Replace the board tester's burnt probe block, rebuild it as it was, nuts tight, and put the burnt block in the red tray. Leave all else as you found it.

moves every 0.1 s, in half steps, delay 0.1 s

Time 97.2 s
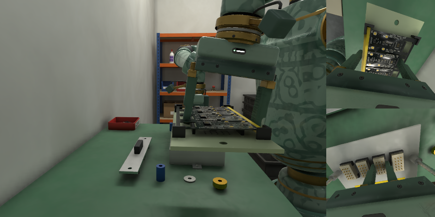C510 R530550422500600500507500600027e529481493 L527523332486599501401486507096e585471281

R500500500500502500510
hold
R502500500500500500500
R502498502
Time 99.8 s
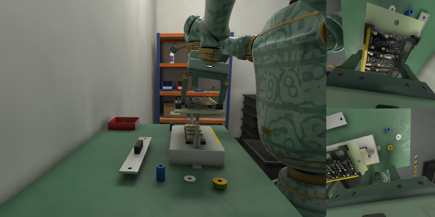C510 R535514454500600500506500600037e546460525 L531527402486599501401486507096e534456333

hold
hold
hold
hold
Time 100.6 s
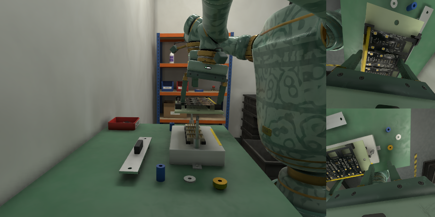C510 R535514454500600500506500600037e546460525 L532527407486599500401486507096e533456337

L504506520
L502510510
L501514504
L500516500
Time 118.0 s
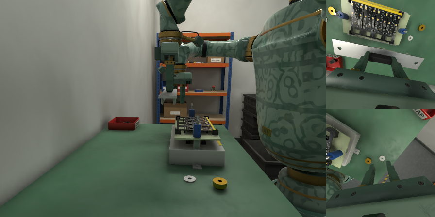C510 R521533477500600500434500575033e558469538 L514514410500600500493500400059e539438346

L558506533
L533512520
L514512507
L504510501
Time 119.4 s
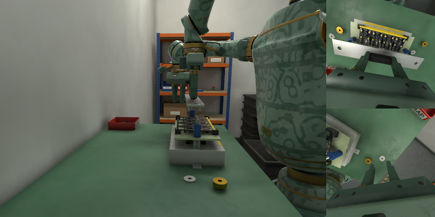C510 R521533477500600500434500575033e558469538 L528523416500600500493500400059e538438351

L504524499
L502524500
L502526500
L502526500
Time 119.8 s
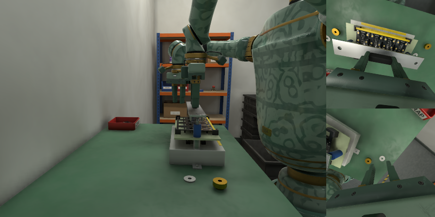C510 R521533477500600500434500575033e558469538 L529529416500600500493500400059e536441353

L502520500
L502510500
hold
hold
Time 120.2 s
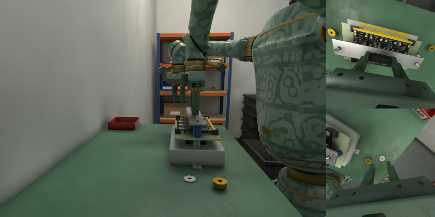C510 R521533477500600500434500575033e558469538 L529533416500600500493500400059e535443353

L500498500500500500517
hold
hold
hold
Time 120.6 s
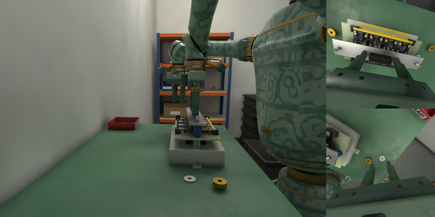C510 R521533477500600500434500575033e558469538 L529533416500600500493500400076e535443353

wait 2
L502492500
L502482500
L500470500
L500462498
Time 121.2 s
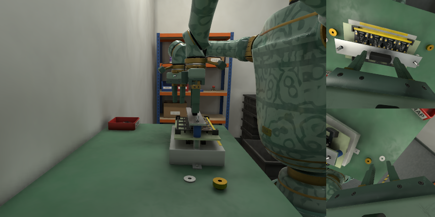C510 R521533477500600500434500575033e558469538 L529529416500600500493500400076e536441352

R502498502 L499462486500512500500
R507496505500500500509 L496470468500526500466
R510498510 L490482441500550500500
R513502512 L487494415500574500500
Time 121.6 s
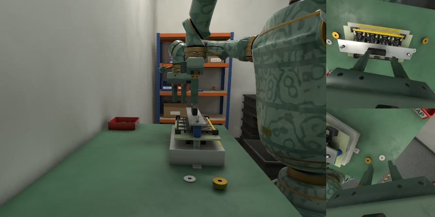C510 R522533478500600500434500575042e559469539 L528523409500600500472500404042e538440343

R515510511 L480500394500592500500
R515516511e512502508 L478500382498602500500
R512526510 L480500380498606500500
R510536508 L480502382498602500500
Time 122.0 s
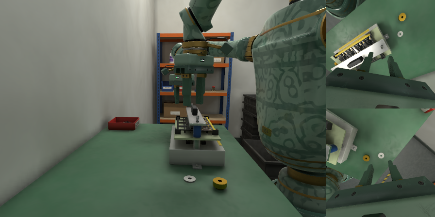C510 R525537481500600500434500575042e562470541 L524523385500600501415500448042e543452317

R507548507 L481514396498588500500
R505552505 L485530417498572500500
R503552504 L490560443498550500500
R502550502 L495590464498530500500
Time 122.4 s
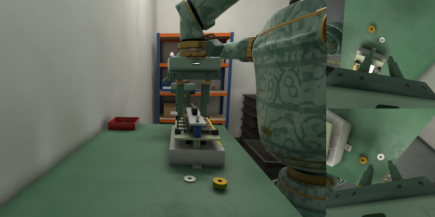C510 R526548482500600500434500575042e562475542 L520530366500600500400500500042e551464302

R500546500 L497610484500516500500
R500540500 L499616496
R502532500 L502602502
R502524500 L502578502
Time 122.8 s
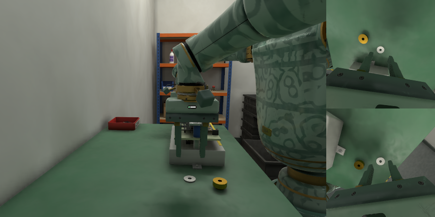C510 R526557482500600500434500575042e561479541 L520554364501600500400501507042e550479301

R500518500 L500548502
R502514500 L500522502
L500506500
hold
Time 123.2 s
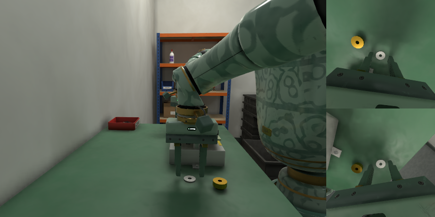C510 R526560482500600500434500575042e560480540 L520561364500600500400500507042e549483302

hold
hold
R500510500 L502510502
R502520502 L502520502
R502514502 L500516500
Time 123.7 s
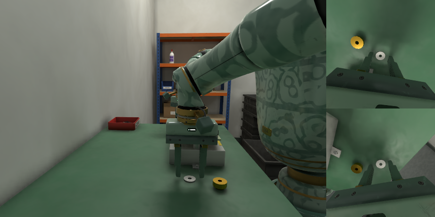C510 R526562482500600500434500575042e560482540 L520563364500600500400500507042e549484303

R500504500
hold
hold
R500498500500500500480 L502498500500500500480
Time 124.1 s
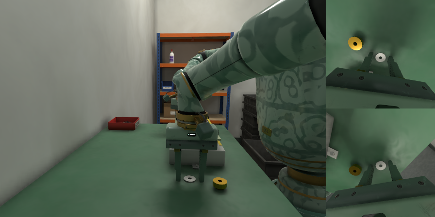C510 R526563482500600500434500575042e560482540 L520564364500600500400500507042e549484303

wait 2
R502500500 L500500500
hold
R502500500500500500494 L500500500500500500494
hold
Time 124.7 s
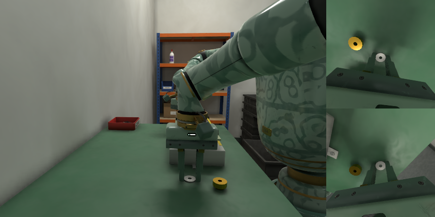C510 R526563482500600500434500575027e560482540 L520564364500600500400500507027e549484303

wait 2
R500494500 L502494500
R500484500 L502484500
R500458500 L500464500
R500432500e507462507 L500444500
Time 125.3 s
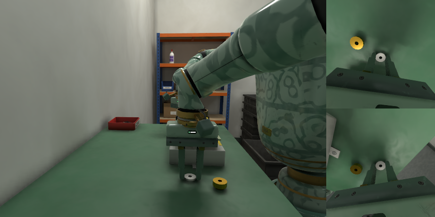C510 R526559482500600500434500575027e560480541 L520560364500600500400500507027e550482302

R500404500 L502420500
R502386500 L502402500
R502380491 L502396502
R503384477 L504396507e503432505
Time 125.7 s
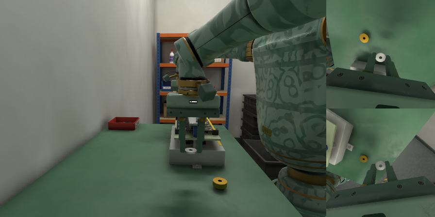C510 R526535481499600500434500575027e563469542 L520540364500600501400500507027e551471300

R507396454 L506398521e497430515
R510412431 L511406536e489438527
R513440405 L517424556
R517464391 L523442573500500500500
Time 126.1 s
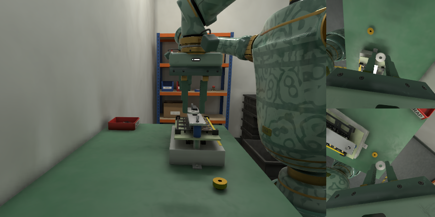C510 R528517467500600501434499575027e555460534 L522520372500600500400500507027e549457305

R517486391 L526466576
R515498401 L523484571
R512508428 L516502550
R508514458 L509512527
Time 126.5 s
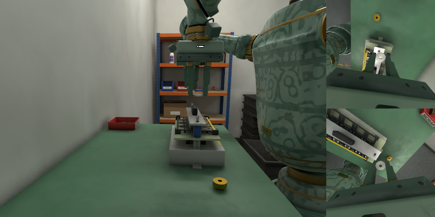C510 R531515447500600501434499575027e542458518 L527516386500600500400500507027e543451317

R504514481 L504514511
R503510493 L500510502
R502506500
L502500500
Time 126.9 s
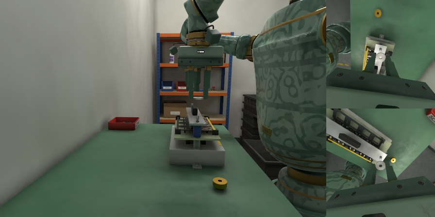C510 R532518444500600500434500575027e540459516 L527518388500600500400500507027e542453318

hold
hold
hold
R500512500 L502512500
R500526500 L502526500
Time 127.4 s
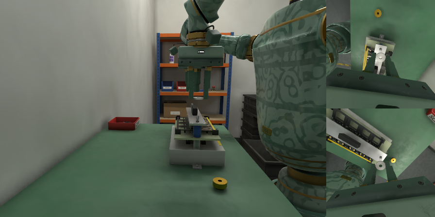C510 R531519444500600500434500575027e540460516 L527519388500600500400500507027e542453318

R500538500 L502538500
R502542500 L502542502
R502534500 L502536502
R502526500 L502526500
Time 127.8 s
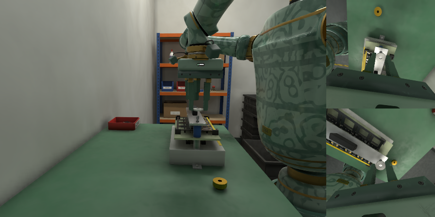C510 R531527444500600500434500575027e539465515 L528528388500600500400500507027e540459318

R502522500 L502522500
R502522500 L500522500
R500520500 L502520500
R500516500 L502516500
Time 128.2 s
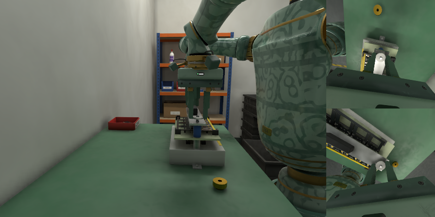C510 R531532444500600500434500575027e538468515 L528533388500600500400500507027e539462318

R502508500e500496498 L502508500
R502502500e500494498
hold
hold
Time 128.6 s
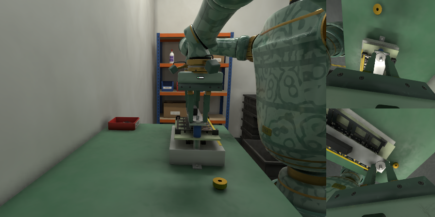C510 R531533444500600500434500575027e538467515 L528534388500600500400500507027e539463318

R500500502500500500513 L502500502500500500513
hold
hold
hold
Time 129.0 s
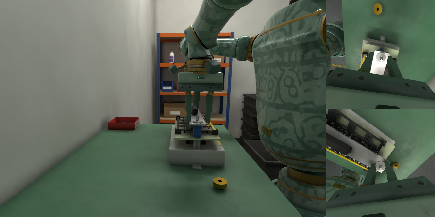C510 R531533444500600500434500575027e538467515 L528534388500600500400500507040e539463318

hold
hold
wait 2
R502492500 L500492500
R502486500 L500486500
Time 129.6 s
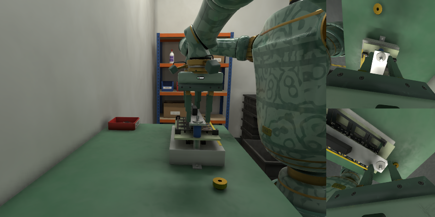C510 R531533444500600500434500575040e538467515 L528534388500600500400500507040e539463318

R500476500 L500476500
R500468502 L502470498
R502470512 L505470485
R505478525500500500504 L509476465500500500504
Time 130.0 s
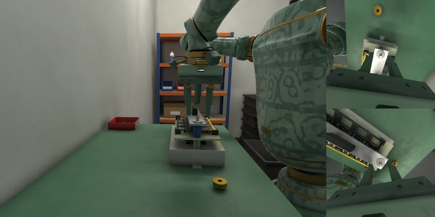C510 R531527445500600500434500575040e540464517 L528528387500600500400500507040e540459317

R510488551 L517486435
R515498574 L522496410
R516514580 L526506399
R514530571 L525518403
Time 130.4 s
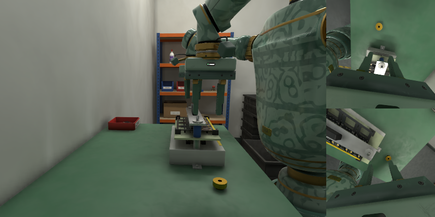C510 R534527459500600500434500575044e549464530 L532527369499600501400499506044e553461300

R511554553 L519544421
R507572535 L513568444
R504588518 L508590470
R501592506 L504602489
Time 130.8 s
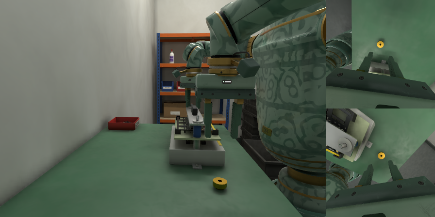C510 R536542468500600500434500575044e554473536 L535541357500600501400500506044e563471291

R500578502 L502590498
R502558500 L500570500
R502536500 L502542500
R502518500 L502522500
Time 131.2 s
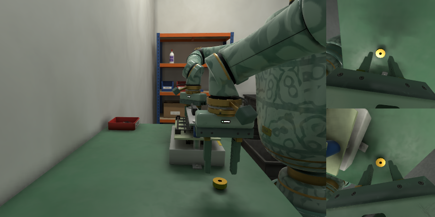C510 R536556468500600500434500575044e553480534 L535556356500600500400500507044e561479292

R500506500
hold
hold
hold
R500508500 L500510500
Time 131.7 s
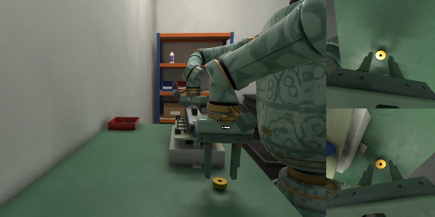C510 R535557468500600500434500575044e553480534 L536558356500600500400500507044e561480292

R500520500 L500520498
R500524500 L500524498
R502522500 L502522500
R502512500 L502512502
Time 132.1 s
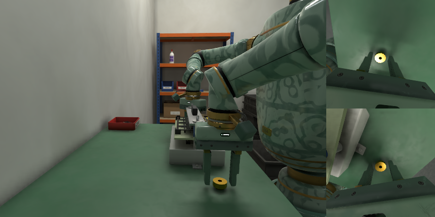C510 R535562468500600500434500575044e552483534 L535562356500600500400500507044e560483293

R502504502
L500500500
R500500500500500500460 L500500500500500500460
R500498500500500500460e495492497 L500498500500500500460
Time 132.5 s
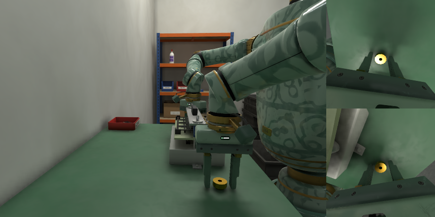C510 R535562468500600500434500575042e553483534 L535563356500600500400500507032e560483293

R500498500500500500460 L500498500500500500468
R502498500500500500490
R502498500500500500490
R502500500500500500490
R500500500
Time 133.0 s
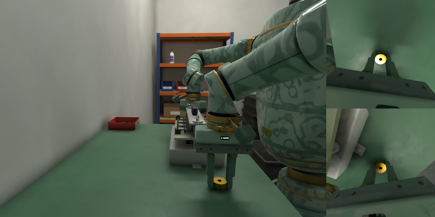C510 R535562468500600500434500575028e552482533 L535563356500600500400500507028e560483293

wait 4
R502492500 L502494500
R500482500 L502484500
R500458500 L500464500
R502432500 L500446500e504468497
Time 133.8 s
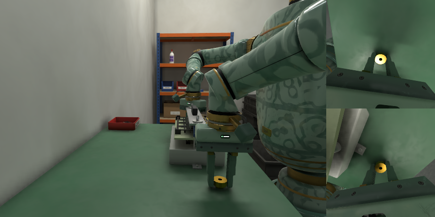C510 R535560468500600500434500575028e553480534 L536561356500600500400500507028e561481292

R500404500 L502422500e507452494
R500386500500498500500 L502406500
R499380496500490500500 L502398500498498500500
R498382492502476500500 L500398502498492500500
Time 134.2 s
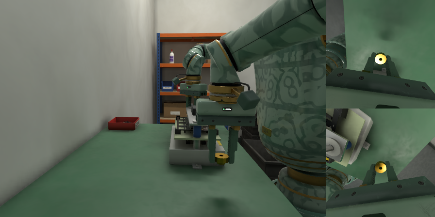C510 R535538468499600500433500574028e555468536 L535543356500600500400500506028e563471291

R499394486502450498500 L498400511500480498500
R498412478500424498500 L496404519500464498500
R494444473500406498500 L492420530500444500500
R494472471500398500500 L491442538500428500500
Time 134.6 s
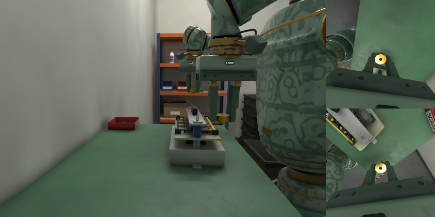C510 R535517464500600500408500539028e554457532 L535522359500600500401500486028e562458294

R494488471498394500500e484474473 L490466543500416500500
R496496470498392500500 L489484545502410500500
R496500470498392500500 L489494547502410500500
R496500468500392498500 L489498547500410502500
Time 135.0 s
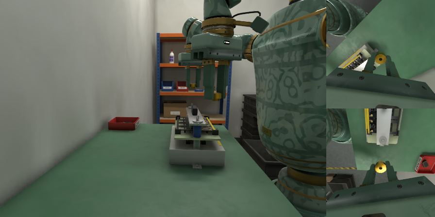C510 R534515458500600500408500460028e550453526 L532515368500600500429500430028e556448303

R496498470500392498500 L491500547500408502500
R496498470498394500500 L491500547502408502500
R496498470498394500500 L491498547502410500500
R496500470500394500500 L489498545500412500500
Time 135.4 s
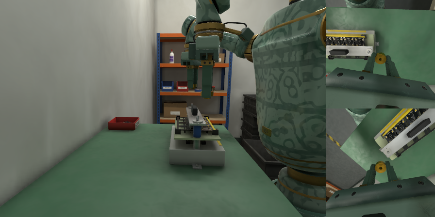C510 R532515451500600500465500406028e546450520 L530516379500600500490500400028e551439315

R494500473498400500500 L492498540500422502500
R497500474498410500500 L495500534500434502500
R498506482500434500500 L497506523502454500500
R500512490500460500500 L498512513502476500500
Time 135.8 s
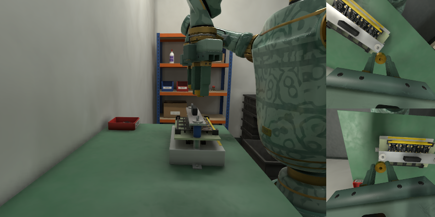C510 R531515445500600500535500406028e543449515 L528516387500600499544499410028e549432325

R501512494500482500500 L499514504500490500500
R502508498 L500508502
R502504500 L502502500
hold
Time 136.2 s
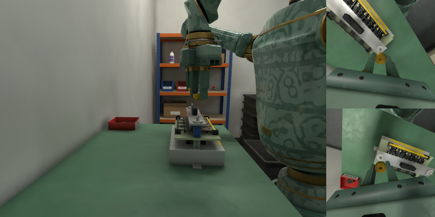C510 R531518444500600500546500411028e542450514 L527518388500600499550499414028e548433326

hold
hold
hold
R502514502 L500514500
R502528502 L500528500
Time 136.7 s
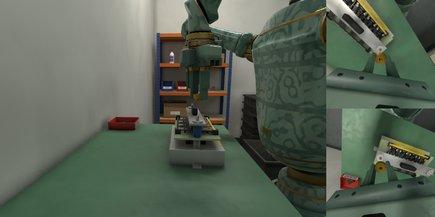C510 R531518444500600500546500411028e542450514 L527519388500600500550499413028e547434326

R502538500 L500538500
R502542500 L500542500
R502534500 L502534500
R502522502 L502522500
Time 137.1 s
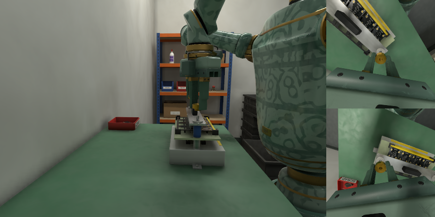C510 R531527444500600500546500411028e540455513 L527528388501600499550499413028e544438328

R502516500 L502516502
R502514500 L502514500
R500508500 L500508500
R502502500
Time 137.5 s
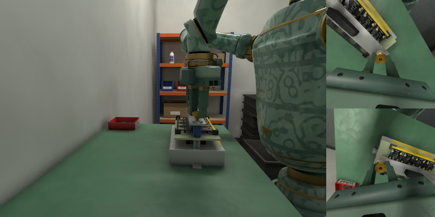C510 R531531444500600500546500411028e539456513 L527531388500600499550499413029e543439328

hold
hold
R502502500500528500500 L502500500502528500500
R502502500500560500500 L502500500502560500500
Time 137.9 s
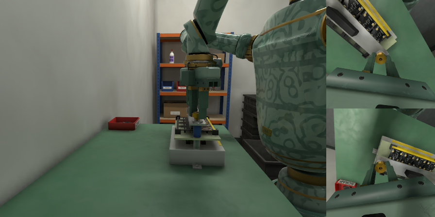C510 R531531444500600500539500408028e539457513 L527531388500600500543500410028e543440327

R502502500500588500500 L502500500500588500500
R502502500500608500500e499510506 L502500500500606500500
R502502500500616500500 L500500502500614500500
R502502500500616500500 L500500502500616500500
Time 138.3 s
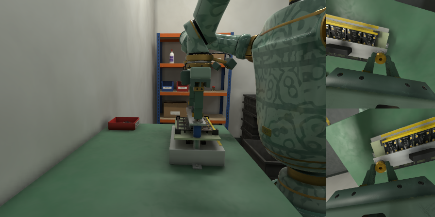C510 R531531444500600500466500406028e539459514 L527531388500600499470499405028e541448323

R502502500500618500500 L500500500502616500500
R502502500500618500500 L500500500500616500500
R502502500500616500500 L500500500500616500500
R502502500500616500500 L500500500500616500500
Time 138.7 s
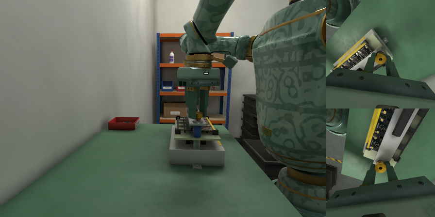C510 R531531444500600500406500466028e539464515 L527531388500600500408500462028e539456320

R502502500502618500500 L500500502500616500500
R502502500502618500500 L500500502500616500500
R502502500502618500500 L500500500500616500500
R502502500500618500500 L500500500500616500500
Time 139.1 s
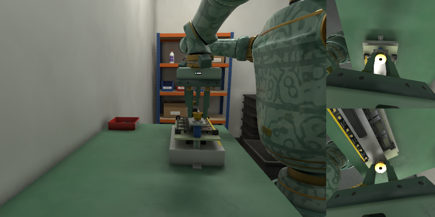C510 R531531444500600500413500550028e538469516 L527531388500600500412500547028e539464318

R502502500500618500500 L500500500500616500500
R502502500502616500500 L500500502500614500500
R502502500502616500500 L500500502500614500500
R504502499502618500500 L500500502500616500500
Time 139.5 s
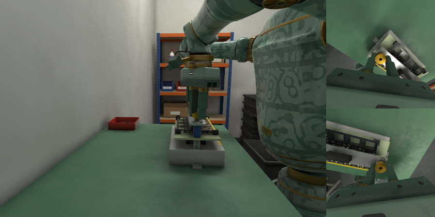C510 R531531444500600500483500598028e538475516 L527531388500600500479500598028e538472317

R504502499502618500500 L500498500500616500500
R504502499502618500500 L500498500500616500500
R504502499502616500500 L500498500500616500500
R504502499502616500500 L500498502500616500500
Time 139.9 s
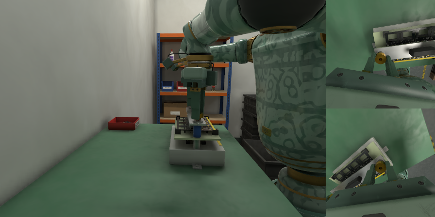C510 R531531444500600500565500576028e538482516 L527532388500600500562500579028e538480317

R504502499502618500500 L500498502500614500500
R504502499500614500500 L500498500500612502500
R504502497500598498500 L500498500500596502500
R504502497500576498510 L500500500500574500510
